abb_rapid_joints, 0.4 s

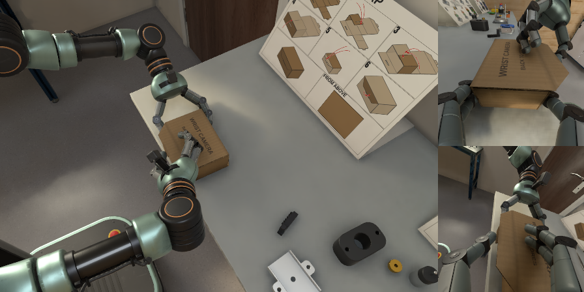R joints -9 -5 92 60 -73 -31, 422 -7 866, 25 86 -44, 88 -1 47, 47, tips 0 -33 146, 12 30 147, -12 31 147. L joints 15 3 58 65 -83 -15, 479 56 825, 1 -88 -47, -100 -1 0, 88, tips 0 52 145, 12 -53 146, -12 -53 147. Torso joints 809. Base. Camera 340 -396 1500, 23 47 -85, 89 -46 -1
T_ROB_R: MoveAbsJ [-8.5,-4.9,91.7,59.7,-72.7,-30.6], vmax, fine, tool0;
T_ROB_R: g_MoveTo 46.6;
T_ROB_R: Set_thumb [0.0,-33.2,145.8];
T_ROB_R: Set_index [11.5,30.3,146.5];
T_ROB_R: Set_middle [-11.5,30.9,146.7];
T_ROB_L: MoveAbsJ [15.0,2.7,58.2,65.3,-82.9,-15.5], vmax, fine, tool0;
T_ROB_L: g_MoveTo 88.3;
T_ROB_L: Set_thumb [0.0,52.2,145.2];
T_ROB_L: Set_index [11.5,-53.2,146.5];
T_ROB_L: Set_middle [-11.5,-53.1,147.4];
Set_torso [809.0];
Set_base [0.0,0.0,0.0];

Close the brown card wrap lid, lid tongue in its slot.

T_ROB_R: MoveAbsJ [-6.7,-4.8,90.5,59.0,-73.9,-27.8], vmax, fine, tool0;
T_ROB_R: g_MoveTo 43.7;
T_ROB_R: Set_thumb [0.0,-31.2,145.5];
T_ROB_R: Set_index [11.5,30.4,146.5];
T_ROB_R: Set_middle [-11.5,30.5,146.9];
T_ROB_L: MoveAbsJ [14.8,2.7,58.4,65.4,-83.1,-15.5], vmax, fine, tool0;
T_ROB_L: g_MoveTo 73.7;
T_ROB_L: Set_thumb [0.0,38.1,144.9];
T_ROB_L: Set_index [11.5,-45.0,147.2];
T_ROB_L: Set_middle [-11.5,-38.0,147.8];
Set_base [0.1,-0.1,0.0];
